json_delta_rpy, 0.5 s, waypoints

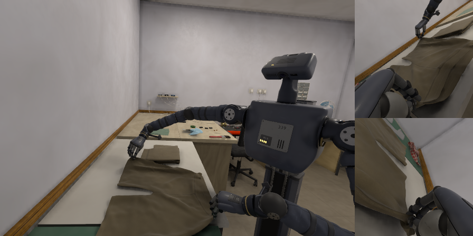R 450 -664 63, 40 -3 -91, 70 65 29, 0, tips 16 48 121, 24 57 127, 4 52 125, -13 48 122, -27 49 109. L 367 -63 53, -5 -42 -91, -36 85 -38, 0, tips 10 -51 120, 21 -56 126, 4 -59 128, -13 -47 122, -28 -49 109. Base. Camera 871 258 532, -62 -76 -20, -78 63 6

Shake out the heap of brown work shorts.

{"right": {"position": {"x": -14.0, "y": -18.3, "z": -21.1}, "rotation": {"roll": 1.5, "pitch": -0.4, "yaw": -5.7}, "thumb": {"thumb_x": 3.7, "thumb_y": 24.8, "thumb_z": -14.4}, "index": {"index_x": -4.7, "index_y": -22.3, "index_z": -10.6}, "middle": {"middle_x": 0.4, "middle_y": -8.9, "middle_z": -4.7}, "ring": {"ring_x": 0.0, "ring_y": 0.9, "ring_z": 0.0}, "little": {"little_x": 0.1, "little_y": 0.9, "little_z": 0.0}}, "left": {"position": {"x": -0.3, "y": 0.4, "z": -0.2}, "rotation": {"roll": 0.0, "pitch": 0.0, "yaw": 0.6}, "thumb": {"thumb_x": 9.3, "thumb_y": -20.9, "thumb_z": -12.3}, "index": {"index_x": -1.4, "index_y": 22.7, "index_z": -10.3}, "middle": {"middle_x": 0.7, "middle_y": 15.8, "middle_z": -8.3}, "little": {"little_x": 0.0, "little_y": -1.4, "little_z": 0.0}}}
